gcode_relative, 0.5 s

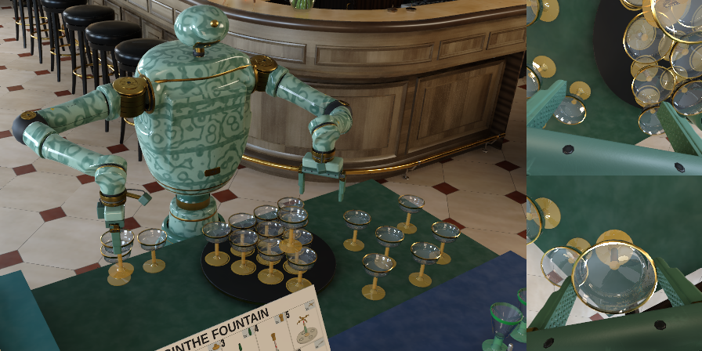R 381 -420 212, -1 0 -100, 92 -39 -1, 89. L 526 165 259, -1 6 -100, -82 -58 -3, 110. Base. Camera 1699 -846 1136, -73 50 -47, 55 84 3

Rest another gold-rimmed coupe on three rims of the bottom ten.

T1 G91 G1 X31.4 Y106.0 Z51.6 A0.1 B-0.3 C7.2 S84.0
T2 G91 G1 X-25.8 Y111.9 Z-21.0 A-0.6 B0.1 C7.2 S110.0
